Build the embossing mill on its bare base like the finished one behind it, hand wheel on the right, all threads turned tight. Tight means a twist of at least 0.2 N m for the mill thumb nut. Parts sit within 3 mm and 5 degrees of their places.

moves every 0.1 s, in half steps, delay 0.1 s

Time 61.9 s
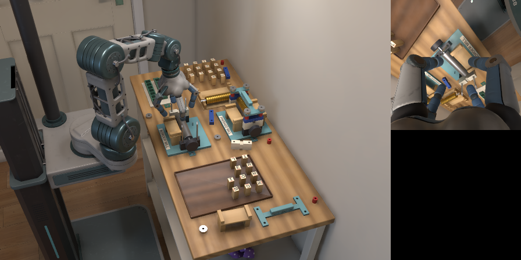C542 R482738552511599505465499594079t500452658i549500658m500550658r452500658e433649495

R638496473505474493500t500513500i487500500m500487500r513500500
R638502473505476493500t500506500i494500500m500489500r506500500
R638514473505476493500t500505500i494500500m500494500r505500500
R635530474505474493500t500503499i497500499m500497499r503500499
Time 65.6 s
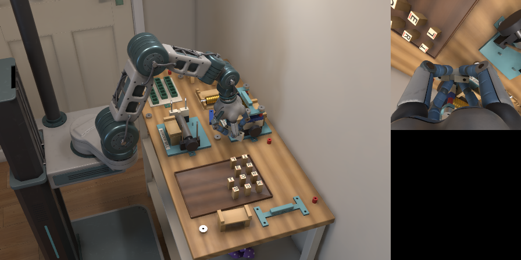C542 R528756541514599509478495597025t500477656i523500656m500522656r478500656e462656509

R444448501496606516500e467488497
R444448501496606516500
R441448498496606511500
R442450500491606507500
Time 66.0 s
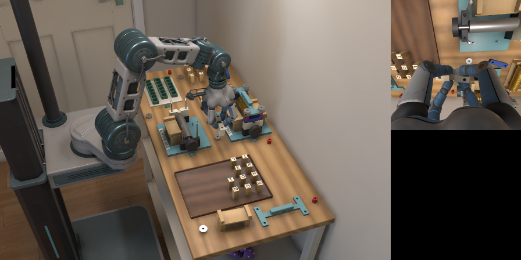C542 R514743541505600498559498581025t500477656i523500656m500522656r478500656e454652509

R442458500488606504500
R442466500486606499500
R444478499484602496500
R448486501485598494500
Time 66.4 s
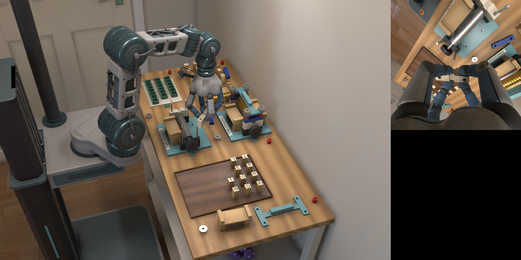C542 R504736541500599489596503527025t500477656i523500656m500522656r478500656e447650509

R454494501487584495500m501483491r516500492
R463496500489566496500
R474496500491548496500
R483498500494530500500
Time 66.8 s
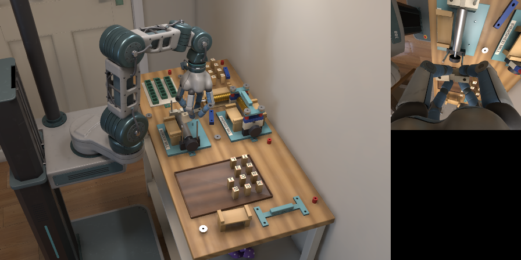C542 R493734541495598481593498464025t500477656i523500656m500522656r478500656e445649509

R492498499497516501500
hold
R500500500500502500500
hold
